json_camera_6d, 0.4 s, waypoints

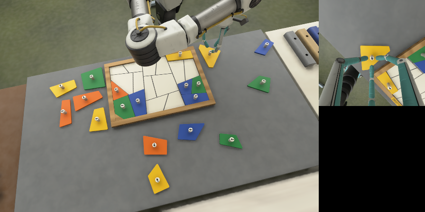R 254 -284 801, 4 39 92, -82 53 -19, 29, tips 0 -21 199, 18 10 199, -18 10 200. Base. Camera 700, -4 -38 -92
{"arm": {"position": [0.254, -0.284, 0.801], "rotation": [0.565, 0.752, -0.339, -0.824, 0.533, -0.192], "gripper": 0.029, "thumb": [0.000, -0.021, 0.199], "index": [0.018, 0.010, 0.199], "middle": [-0.018, 0.010, 0.200]}, "base": [0.000, 0.000, 0.000]}

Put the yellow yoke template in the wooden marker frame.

{"arm": {"position": [0.254, -0.271, 0.833], "rotation": [0.565, 0.753, -0.338, -0.824, 0.532, -0.192], "gripper": 0.028, "thumb": [0.000, -0.020, 0.199], "index": [0.018, 0.010, 0.199], "middle": [-0.017, 0.010, 0.199]}, "base": [0.000, 0.000, 0.000]}
